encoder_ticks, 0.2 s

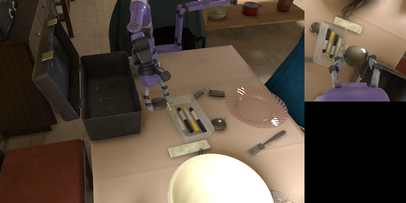R joints 15 25 84 -26 50 -19, 426 -29 156, 35 20 -92, 47 -88 -2, 58. Camera 1054 -183 763, -72 15 -68, 21 98 0
2219,2337,3007,1747,2618,1830,58

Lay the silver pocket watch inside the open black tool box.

2314,2299,3050,1723,2622,1789,48
